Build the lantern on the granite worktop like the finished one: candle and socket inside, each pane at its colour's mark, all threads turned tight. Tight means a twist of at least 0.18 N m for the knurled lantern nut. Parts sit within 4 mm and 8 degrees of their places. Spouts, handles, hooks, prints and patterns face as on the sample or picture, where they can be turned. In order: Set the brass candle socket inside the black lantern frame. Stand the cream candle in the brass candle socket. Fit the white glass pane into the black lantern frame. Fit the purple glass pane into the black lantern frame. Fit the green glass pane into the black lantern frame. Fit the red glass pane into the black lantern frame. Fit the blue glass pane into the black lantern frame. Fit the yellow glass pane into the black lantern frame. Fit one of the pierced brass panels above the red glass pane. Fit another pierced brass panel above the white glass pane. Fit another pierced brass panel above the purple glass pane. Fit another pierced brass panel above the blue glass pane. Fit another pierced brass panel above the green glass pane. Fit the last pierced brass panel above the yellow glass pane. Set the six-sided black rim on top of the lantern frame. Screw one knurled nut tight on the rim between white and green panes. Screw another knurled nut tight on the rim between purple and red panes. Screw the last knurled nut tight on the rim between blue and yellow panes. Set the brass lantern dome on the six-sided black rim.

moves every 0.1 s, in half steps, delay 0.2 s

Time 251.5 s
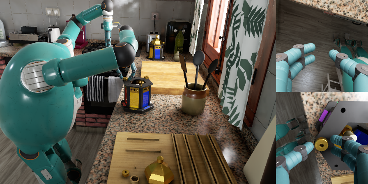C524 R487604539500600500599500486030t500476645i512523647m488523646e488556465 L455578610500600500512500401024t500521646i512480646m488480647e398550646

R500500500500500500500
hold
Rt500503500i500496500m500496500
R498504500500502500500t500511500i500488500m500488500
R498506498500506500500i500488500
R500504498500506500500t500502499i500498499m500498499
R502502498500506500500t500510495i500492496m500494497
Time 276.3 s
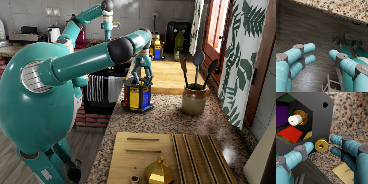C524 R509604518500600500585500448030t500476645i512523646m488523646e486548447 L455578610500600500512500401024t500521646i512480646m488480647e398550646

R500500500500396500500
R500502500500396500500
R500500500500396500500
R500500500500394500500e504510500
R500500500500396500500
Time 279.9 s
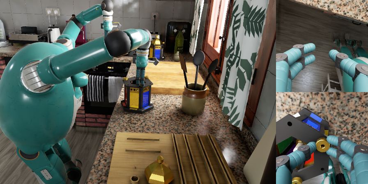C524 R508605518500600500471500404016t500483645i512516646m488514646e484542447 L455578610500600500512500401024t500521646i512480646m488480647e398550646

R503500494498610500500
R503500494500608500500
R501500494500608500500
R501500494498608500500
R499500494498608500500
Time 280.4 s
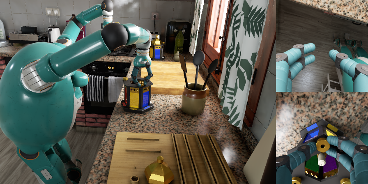C524 R509605519500600500403500474016t500483645i512516646m488515646e481536449 L455578610500600500512500401024t500521646i512480646m488480647e398550646

R499500494500608500500e483472512
R500500496500608502500
R498500496500608502500
R498502496500608500500
R498500498498608500500
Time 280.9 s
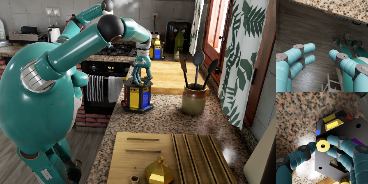C524 R509605518500600500428500569016t500483645i512516646m488515646e477529452 L455578610500600500512500401024t500521646i512480646m488480647e398550646

R498500498498608502500
R498500500500600500500
R498500500500562500500
R500500500500522500500
Rt500512496i500490497m500494498
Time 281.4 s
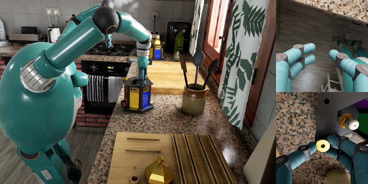C524 R509605518500600500519500598016t500483645i512517646m488515646e472523457 L455578610500600500512500401024t500521646i512480646m488480647e398550646

Rt500509497i500493498m500496499
Rt500507498i500494499m500497499
R500500502500498500500t500502499i500498499m500499499
R500498502500496500500t500499500i500500499m500501500
R500498500500494500500t500498500i500502500m500502500
R500496500500486500500t500497500i500503500m500503500
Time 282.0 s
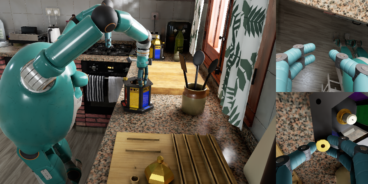C524 R509605518500600500528500596017t500482645i512517646m488515646e472523457 L455578610500600500512500401024t500521646i512480646m488480647e398550646

R500496500500450500500t500497500i500504500m500504500
R500500500500414500500i500503500
R500502498500396500500t500498500m500504500e515518485
R500500500500392500500t500498500i500502500m500504500
R500498500500392500500
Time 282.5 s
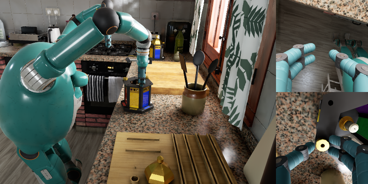C524 R509604518500600500491500600025t500478645i512521646m488519646e474525455 L455578610500600500512500401024t500521646i512480646m488480647e398550646

R500500500500392500500m500502501
R500500500500392500500t500499500
R500500500500392500500
R502500500500392500500
R500502500500392500500
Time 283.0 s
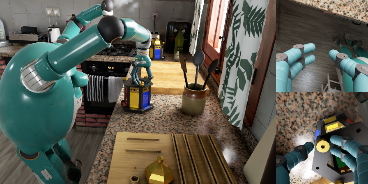C524 R509604518500600500410500544030t500476645i512523646m488523647e478531451 L455578610500600500512500401024t500521646i512480646m488480647e398550646

R500500500500392500500e509518493
R500500500500392500500
R500500502500392500500
R500502500500392500500
R500500500500392500500
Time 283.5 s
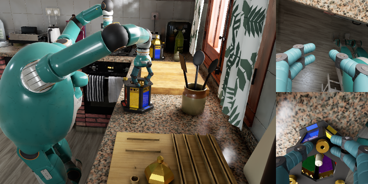C524 R509604518500600500416500446030t500476645i512523646m488523647e482538448 L455578610500600500512500401024t500521646i512480646m488480647e398550646

R500500500500392500500e508516495
R500500500500392500500
R498498500500392500500
R500500500500392500500
R500502500500392500500e506516497
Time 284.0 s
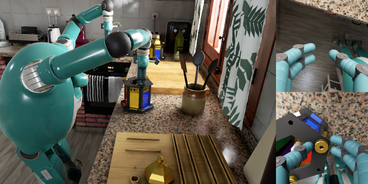C524 R509604518500600500502500400030t500476645i512523646m488523647e485544447 L455578610499600500512500401024t500521646i512480646m488480647e398550646

R500500500500392500500
R498498500500392500500
R500502500500392500500
R500502500500392500500
R500500500500392500500e504512500
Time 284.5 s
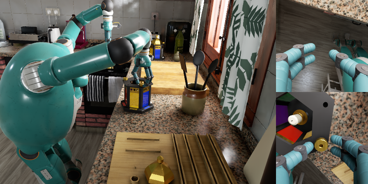C524 R509604518500600500586500449030t500476645i512523646m488523647e487549446 L455578610500600500512500401024t500521646i512480646m488480647e398550646

R500500500500392500500
R500500500500392500500
R500500500500392500500
R500500500500392500500e502510500
R500502500500400500500
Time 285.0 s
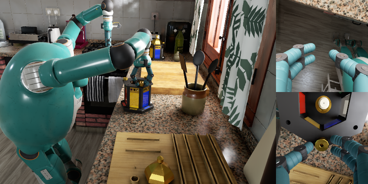C524 R509604518500600500588500547030t500476645i512523646m488523647e488553446 L455578610500600500512500401024t500521646i512480646m488480647e398550646

R500500500500436500500
hold
hold
R500500500500500500500
hold
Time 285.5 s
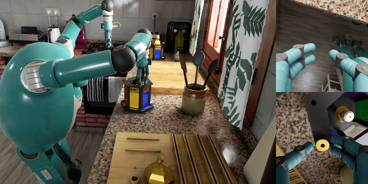C524 R509604518500600500538500593030t500476645i512523646m488523647e489556446 L455578610500600500512500401024t500521646i512480646m488480647e398550646

Rt500504500i500497500m500495500
R500502500500502500500t500512500i500489500m500488500
R500504500500506500500i500489500m500488500
R500502500500506500500t500501499i500499500m500498499
R500502500500506500500t500504497i500499498m500498498
R502502500500506500500t500510495i500494497m500494496
R502500500500506500500t500514494i500491496m500491496
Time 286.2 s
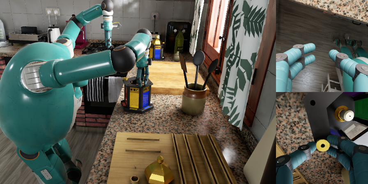C524 R509605518500600500541500591018t500482646i512517647m488516648e489556446 L455578610500600500512500401024t500521646i512480646m488480647e398550646

R500500502500506500500t500513495
R500500502500512500500t500514495i500490497m500492497
R500500502500548500500t500513495
R502500502500586500500
R502500502500604500500
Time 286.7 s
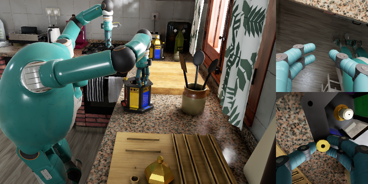C524 R508605517500600500547500588015t500483644i512516645m488514645e489556446 L455578610500600500512500401024t500521646i512480646m488480647e398550646

R502500502500608500500e494480499
R502500502500610498500
R504500502500608498500
R504500500502608500500
R504500500502610500500
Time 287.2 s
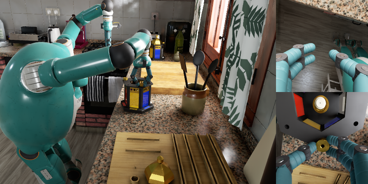C524 R508605518500600499599500516015t500483645i512516646m488514645e488552446 L455578610500600500512500401024t500521646i512480646m488480647e398550646

R506500499500608500500e492478503
R506500499500608500500
R506500499500610500500
R506500497500610500500
R506500497498608500500
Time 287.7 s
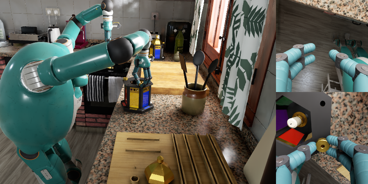C524 R508605518500600500566500425015t500483645i512515646m488514645e486547446 L455578610500600500512500401024t500521646i512480646m488480647e398550646

R506500497498608500500e490476505
R506500495500610498500
R506500495500610498500
R506500495500608500500
R504500496500608500500
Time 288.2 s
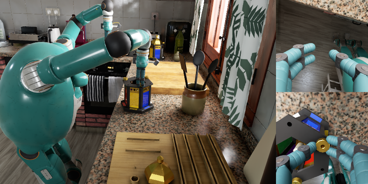C524 R508605518500600500472500404015t500483645i512515646m488514645e484542447 L455578610500600500512500401024t500521646i512480646m488480647e398550646

R503500494498610500500e489476507
R503500494498608500500
R501500494500608500500
R501500494500610500500e485472508
R501500494500610502500
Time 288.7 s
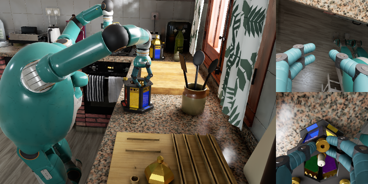C524 R509605518500600500404500473015t500483645i512515646m488514645e482537449 L455578610500600500512500401024t500521646i512480646m488480647e398550646

R500500496500608500500
R500500496498608500500
R500500496500608502500
R498500498500608500500
R498500498500606500500e480470518
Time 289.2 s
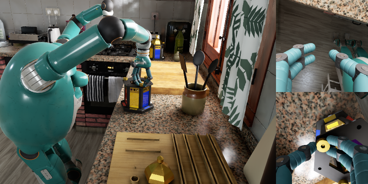C524 R509605518500600500426500567015t500483645i512516646m488514645e478531452 L455578610500600500512500401024t500521646i512480646m488480647e398550646

R498500498500606500500
R500500500500600500500
R500500500500562500500i500490496m500493498
R500500500500522500500t500511496i500492497m500495499
Rt500508497i500493498m500496500
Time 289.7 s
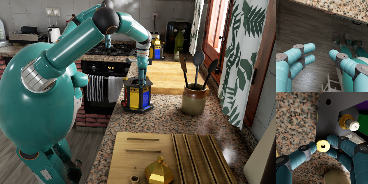C524 R509605518500600500516500599015t500483645i512516646m488514645e473524456 L455578610500600500512500401024t500521646i512480646m488480647e398550646

Rm500496499
Rt500506498i500495498m500497499
R502500502500498500500t500502499i500498499m500499499
R502498502500496500500t500499500i500501500m500501500
R500498500500494500500t500498500i500502500m500502500
R500496500500486500500t500498500i500503500m500504500
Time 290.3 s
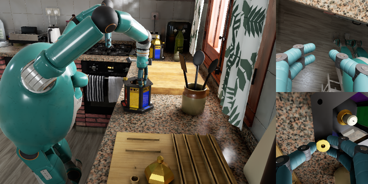C524 R509605518500600500525500597016t500483645i512517646m488515646e472523457 L455578610500600500512500401024t500521646i512480646m488480647e398550646

R500498500500452500500t500497500i500504500m500505500
R500498500500416500500
R500500500500400500500
R500500500500396500500t500498500m500503500
R500502500500396500500i500501500
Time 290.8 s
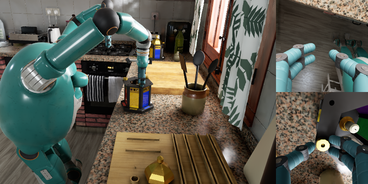C524 R509605518500600500489500599025t500479645i512521646m488520646e474525454 L455578610500600500512500401024t500521646i512480646m488480647e398550646

R500502500500396500500t500498500i500501500
R500500500500396500500
R500500500500396500500i500501500e509516493
R502500500500398500500
R500500502500396500500
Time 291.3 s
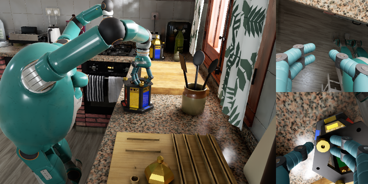C524 R509605518500600500411500546029t500476645i512522646m488522646e479533450 L455578610500600500512500401024t500521646i512480646m488480647e398550646

R500502500500396500500
R500500500500396500500
R500500500500396500500
R500500500500396498500
R500500500500396498500e505514493
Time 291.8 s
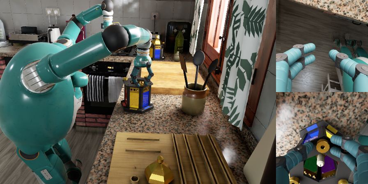C524 R509605518500600500412500452030t500476645i512523646m488523646e482538448 L455578610500600500512500401024t500521646i512480646m488480647e398550646

R500500500500396500500
R500500500500396500500
R498502500500394500500
R500500500500396500500
R500500500500396500500e506514499
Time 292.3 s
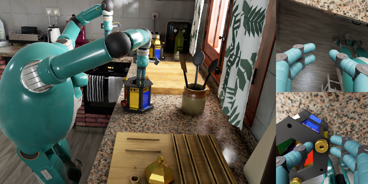C524 R509605518500600500492500400030t500476645i512523646m488523646e485544447 L455578610500600500512500401024t500521646i512480646m488480647e398550646

R500500500500396500500
R498500500500396500500
R500502500500396500500
R500500500500404500500
R500500500500440500500
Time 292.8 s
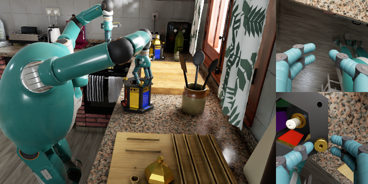C524 R509605518500600500579500438030t500476645i512523646m488523646e487549446 L455578610500600500512500401024t500521646i512480646m488480647e398550646

R500500500500478500500
hold
hold
R498502500500504500500t500503500i500497500m500497500
R498504500500506500500t500511500i500489500m500489500
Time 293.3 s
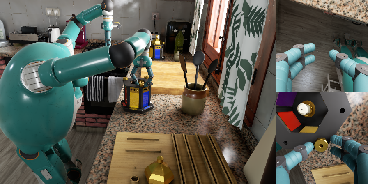C524 R509605518500600500598500480030t500476645i512523646m488523646e487551446 L455578610500600500512500401024t500521646i512480646m488480647e398550646

R498502500500506500500t500511500
R500500500500506500500t500502500i500499500m500499500
R502502498500506500500t500510495i500495497m500495497
R502502498500506500500t500522487i500485492m500485492
R502500500500506500500t500529483i500479490m500479490
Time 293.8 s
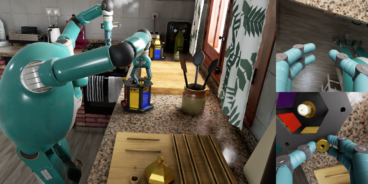C524 R508605518500600500597500476018t500481646i512516647m488516647e487551446 L455578610500600500512500401024t500521646i512480646m488480647e398550646

R504498500500512500500m500481491e496490502
R504498498500550500500t500529484i500478490m500480491
R504498498500588498500
R504498498500606500500
R504498498500610500500
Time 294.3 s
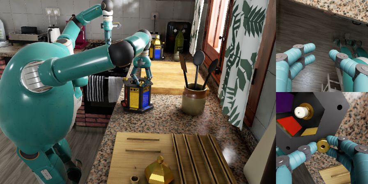C524 R508605518500600500591500458013t500484644i512515645m488513644e487550446 L455578610500600500512500401024t500521646i512480646m488480647e398550646

R504498498500612500500e492476503
R504498496500612500500
R504498496500610500500
R504498496498610500500
R502498496498612500500e488474505
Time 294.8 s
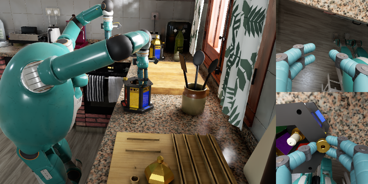C524 R508606518500600500513500401013t500484644i512514645m488513644e485545447 L455578610499600500512500401024t500521646i512480646m488480647e398550646

R501498494500612500500
R501498494500610500500
R499498494500610500500
R499498494500610500500
R499498494500610500500e487474507
